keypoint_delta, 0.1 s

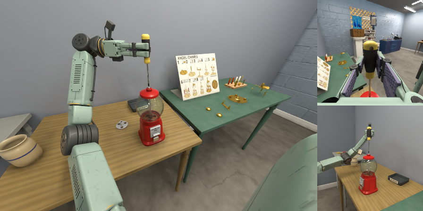R -52 44 458, 99 3 -14, -14 0 -99, 31. Base. Camera 522, 0 55 84, 100 0 0

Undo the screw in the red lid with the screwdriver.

R502500506498502475498502500 B500500500
